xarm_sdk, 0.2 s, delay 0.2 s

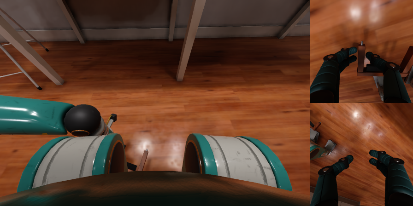R 374 -330 535, -1 0 -100, 64 -76 0, 38, tips 0 -28 145, 12 27 147, -12 27 147. L 256 165 111, -5 0 -100, -30 -95 2, 21, tips 0 19 146, 12 -18 147, -12 -19 147. Base. Head 0 57. Camera 162 0 583, 54 0 -84, 0 -100 0
right.set_servo_cartesian([373.6, -330.3, 534.6, -179.8, 0.5, 40.2])
right.set_gripper_position(255)
right.move_thumb(0.0, -28.1, 145.3)
right.move_index(11.5, 26.7, 146.6)
right.move_middle(-11.5, 27.0, 146.8)
left.set_servo_cartesian([255.7, 164.8, 111.4, 179.1, 2.9, -17.5])
left.set_gripper_position(138)
left.move_thumb(0.0, 19.1, 145.7)
left.move_index(11.5, -18.0, 146.8)
left.move_middle(-11.5, -19.0, 146.5)
base.move(0.0, 0.0, 0.0)
head.move(-0.1, 57.3)

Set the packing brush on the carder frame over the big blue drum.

right.move_thumb(0.0, -28.2, 145.2)
right.move_index(11.5, 26.0, 146.5)
right.move_middle(-11.5, 27.1, 146.8)
left.set_servo_cartesian([255.7, 164.7, 111.7, 179.1, 2.9, -17.5])
left.set_gripper_position(0)
left.move_thumb(0.0, 14.7, 145.3)
left.move_index(11.5, -11.7, 146.7)
left.move_middle(-11.5, -11.2, 146.6)
base.move(0.0, 0.1, 0.0)
